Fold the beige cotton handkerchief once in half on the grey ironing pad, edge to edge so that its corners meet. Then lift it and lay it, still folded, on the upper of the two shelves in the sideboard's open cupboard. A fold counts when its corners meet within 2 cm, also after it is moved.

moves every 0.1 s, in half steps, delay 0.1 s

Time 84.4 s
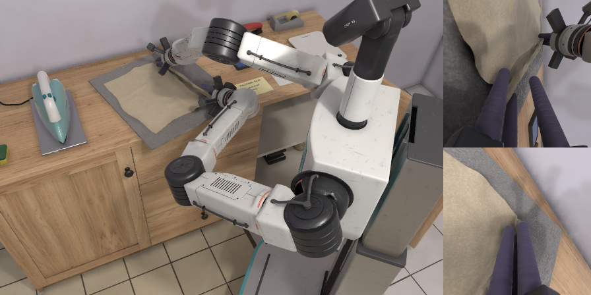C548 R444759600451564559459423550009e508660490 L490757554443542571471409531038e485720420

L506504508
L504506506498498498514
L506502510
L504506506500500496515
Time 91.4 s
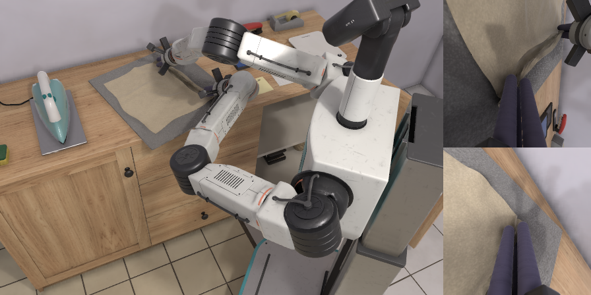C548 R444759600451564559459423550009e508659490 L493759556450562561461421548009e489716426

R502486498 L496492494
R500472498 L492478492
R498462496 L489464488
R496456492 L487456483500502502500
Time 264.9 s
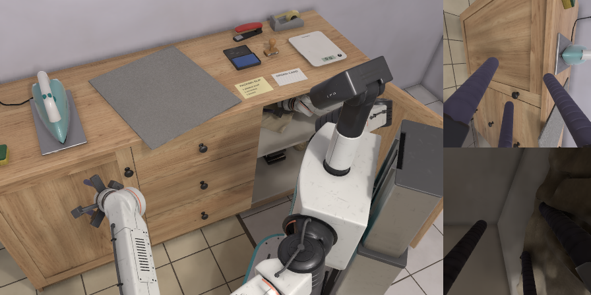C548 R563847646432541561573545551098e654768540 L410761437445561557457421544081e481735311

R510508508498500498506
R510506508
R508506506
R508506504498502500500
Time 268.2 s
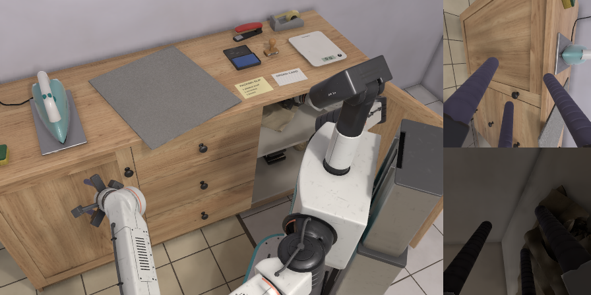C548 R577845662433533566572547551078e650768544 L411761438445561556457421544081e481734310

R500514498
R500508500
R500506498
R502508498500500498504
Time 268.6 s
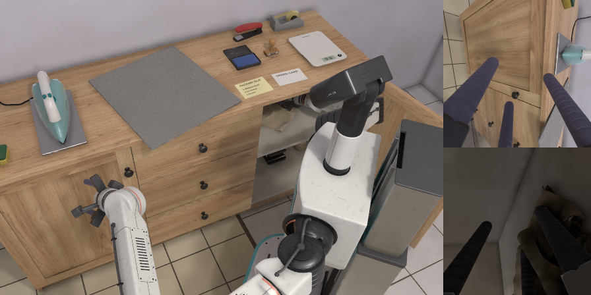C548 R577847662432533566572547551078e648769545 L411761437445561557457421544081e481734310

hold
hold
hold
R502508498500500498509
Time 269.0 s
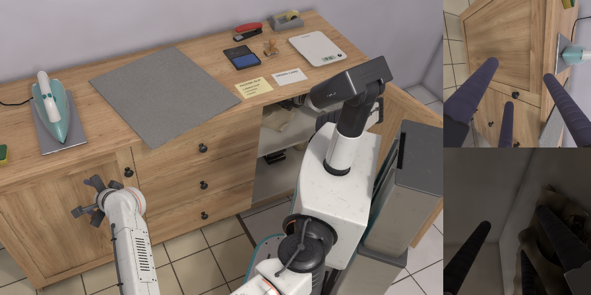C548 R577847662432533566572547551081e648769545 L411761437445561557457421544081e481734311

R504506500
R508508502500502498509
R508506504
R508508504500500496509
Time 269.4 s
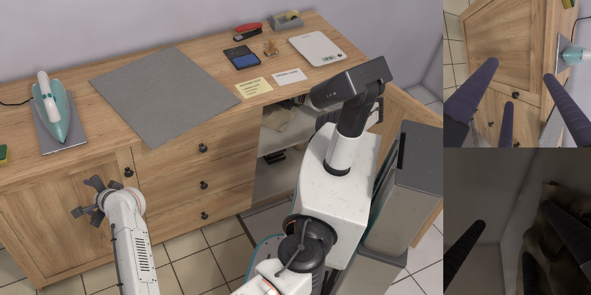C548 R577846663432533566572547551097e648769546 L410761437445561557457421544081e481735310

R510508506
R510510504498500498505
R512506507
R510506508
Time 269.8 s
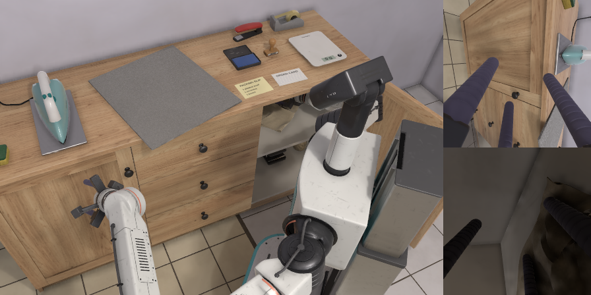C548 R578845664432533566572547551110e647768547 L410761437445561557457421544081e481735311

hold
R506506500
hold
hold
R506498498
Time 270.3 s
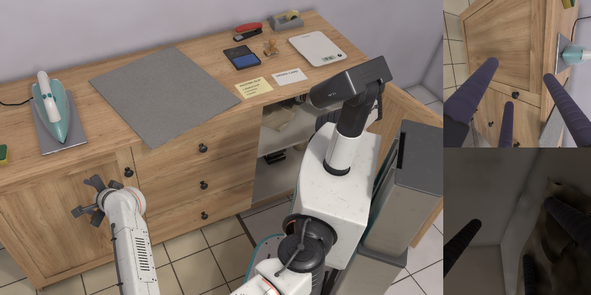C548 R579845665432533566572547551110e647768547 L411761437445561557457421544081e481735311

R506490498500500500500
R502480498504500504500
R502470498506502506503
R508464492506506508500
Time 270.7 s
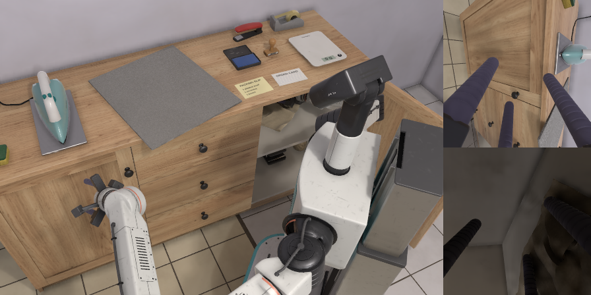C548 R579843665432531566572548551111e648767546 L411761438445561556457421544081e481735311

R512462489508512508500
R518464491508518506500
R522468495504520504500
R522474497502520502500
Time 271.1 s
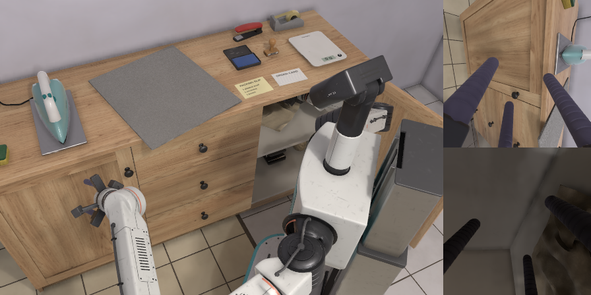C548 R582836664438525575575548545114e655771538 L411761437445561556457421544081e481734310

R520482497502518502500
R512490497
hold
R502498500
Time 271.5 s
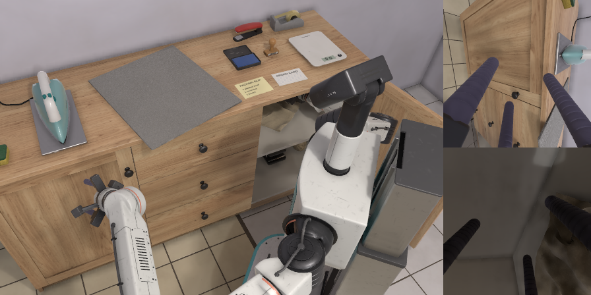C548 R586833663446524581579549538114e657778530 L411761438445561556457421544081e481734310

hold
R500496500500500500488
R498498506500500502500
R497502516500498506463
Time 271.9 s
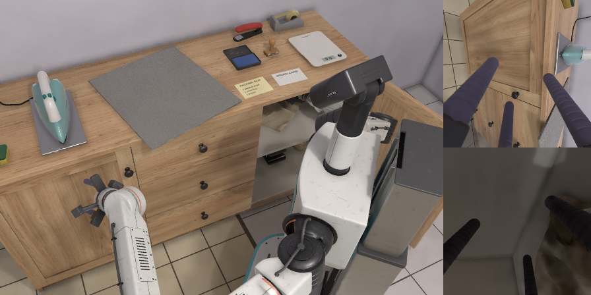C548 R586833664446524581578549538114e657778530 L411761438445561556457421544081e481734310

R495506524500496510500
R495506532501496512460
R494506536501496514473
R494506538501496514500
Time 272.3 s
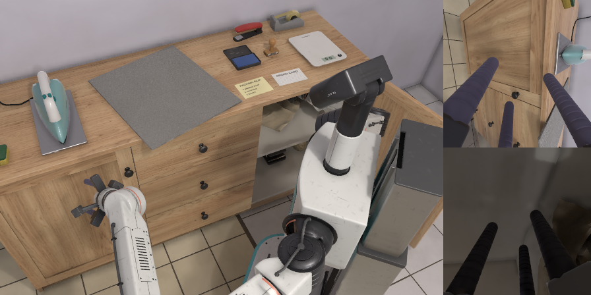C548 R585835669442520579574554540060e652776537 L411761438445561556457421544081e481734310

R496506534501496512500
R497504526498496510500
R499500514
hold
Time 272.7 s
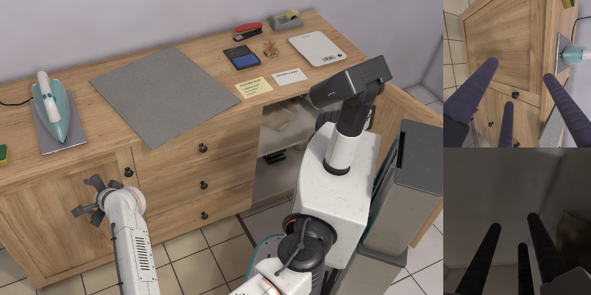C548 R584837677438514577567561543050e641776545 L411761438445561556457421544081e481734310

hold
R493486478
R484476457502500500515
R473478439502496498500e550508452
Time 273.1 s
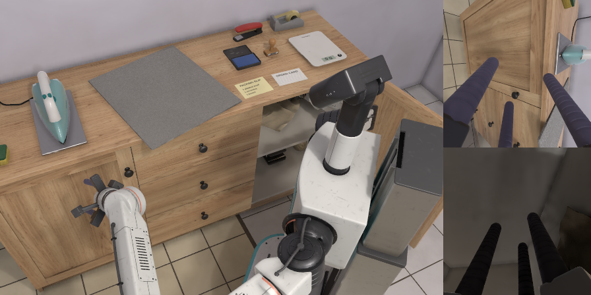C548 R583836676438514577567561543050e643776545 L411761438445561556457421544081e481734310

R459486428502492494529
R453490424502490494500
R452492422502490494516
R453492424502490494500
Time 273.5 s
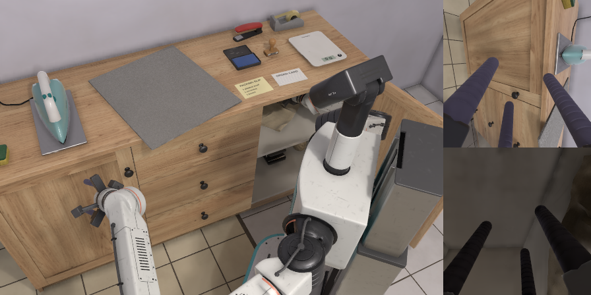C548 R573832659435516574567558547084e653778534 L411761438445561556457421544081e481734310

R450492422502490494514
R452492422502490492500
R453492424502490492509
R453492424500488494500
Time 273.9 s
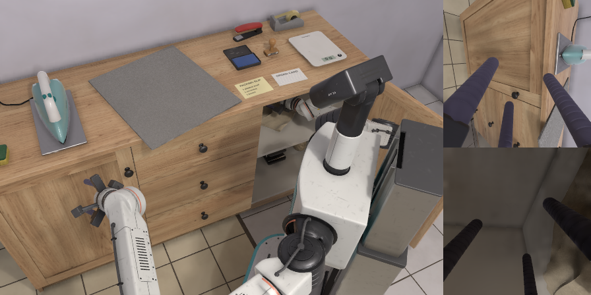C548 R562831642431520569567553552112e659780525 L411761438445561556457421544081e481734310

R452492422500488494500
R453492424502490494500
R457492430502490494500
R474494455
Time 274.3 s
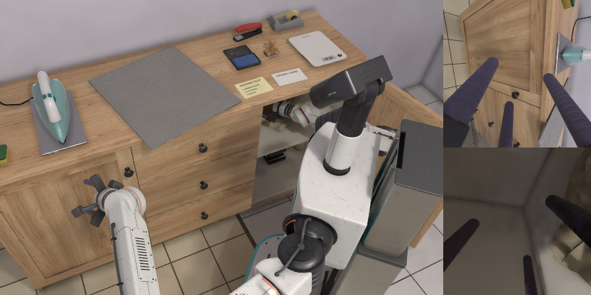C548 R551830625427523564566549557116e661783518 L411761437445561556457421544081e481734310

hold
hold
R500498500
hold
